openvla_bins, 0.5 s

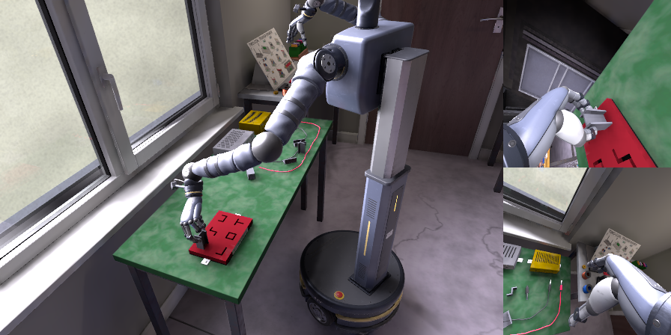R 226 -628 1647, 8 83 54, -62 -38 68, 96, tips 15 -12 123, 21 106 124, 4 106 125, -13 107 122, -28 104 102. L -183 239 1165, 42 84 35, 42 -52 75, 30, tips 15 -23 124, 23 -68 125, 6 -68 125, -10 -43 56, -22 -42 51. Base. Camera 892, -8 -83 -55

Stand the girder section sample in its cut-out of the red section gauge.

128 128 128 128 128 128 255 128 128 128 128 128 128 128 128 128 128 128 128 128 128 128 129 133 131 128 127 128 39 129 122 126 128 131 127 127 131 127 128 128 128 128 128 128 128 128 128
